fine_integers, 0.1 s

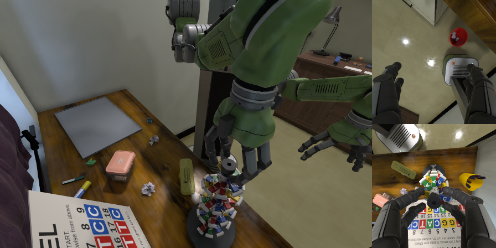R 605 63 304, 0 0 -100, 63 78 0, 36, tips 19 -26 146, 18 26 146, -18 26 147, -18 -26 147. L 358 390 156, 0 0 -100, 0 -100 0, 126, tips 18 74 147, 18 -74 147, -18 -74 147, -18 74 147. Base. Camera 840 27 579, -76 -19 -63, -27 96 3
60505,6278,30381,10435,29597,15,3576,1851,-2600,14612,1842,2577,14639,-1842,2584,14656,-1842,-2573,14692,35843,39017,15582,31393,2,-33,12610,1843,7401,14657,1842,-7408,14653,-1842,-7408,14653,-1842,7409,14653,0,0,0

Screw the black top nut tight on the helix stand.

60781,6002,30569,2706,31291,-68,3556,1851,-2639,14612,1842,2620,14636,-1842,2566,14677,-1842,-2571,14656,35856,39029,15572,31414,1,-28,12610,1843,7401,14657,1842,-7409,14653,-1842,-7409,14653,-1842,7409,14653,-24,-4,2
